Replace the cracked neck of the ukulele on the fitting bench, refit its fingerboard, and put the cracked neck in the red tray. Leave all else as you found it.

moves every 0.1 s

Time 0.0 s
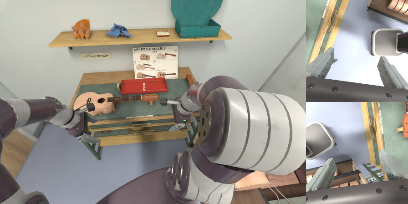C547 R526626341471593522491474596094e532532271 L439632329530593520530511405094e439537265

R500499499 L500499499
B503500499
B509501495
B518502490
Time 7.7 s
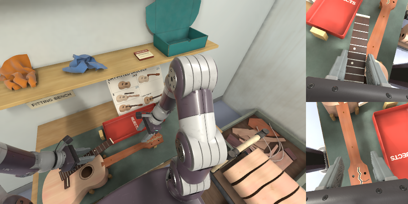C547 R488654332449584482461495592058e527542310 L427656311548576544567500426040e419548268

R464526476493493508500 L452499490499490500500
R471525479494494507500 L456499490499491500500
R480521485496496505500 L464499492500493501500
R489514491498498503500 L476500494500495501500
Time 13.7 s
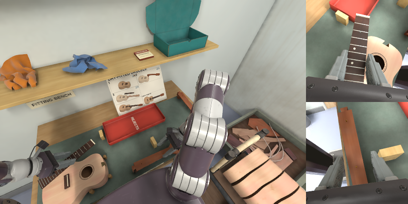C547 R518675324435571473462500593058e553566332 L409656308542576549576500435040e409550262

R514494527500517497500
R516499531501518498500
R518500532501518498500
R519500532500518498500
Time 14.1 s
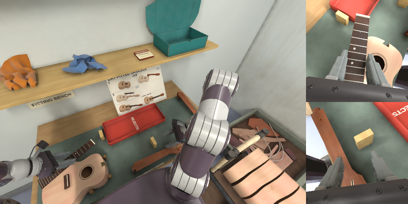C547 R525674337432573492489501599058e558564329 L408656307542576549576500435040e409550262

R519501532500519498500
R520501533501519498500
R522500534501519498500
R523499535501519498500
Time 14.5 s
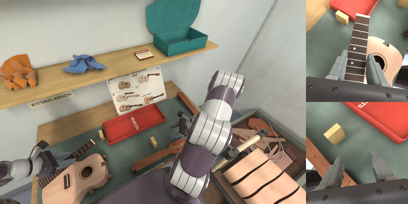C547 R534675352435575511518501598058e562565329 L408656307542576549576500435040e409550262

R524499536501519499500
R525498536501518499500
R526497537501518500500
R527497538501519500500
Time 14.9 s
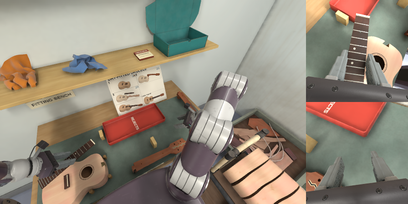C547 R545674369441575529544501590058e566566329 L408656307542576549576500435040e409550262

R528496538501519500500
R530495537502519501500
R531495538503519502500
R532494538503519503500
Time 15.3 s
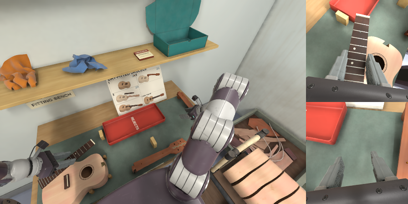C547 R559673386449573546568501574058e569569331 L408656307542576549576500435040e409550262

R532495538502519503500
R533496538502518503500
R533497537502518503500
R527500530502515502500
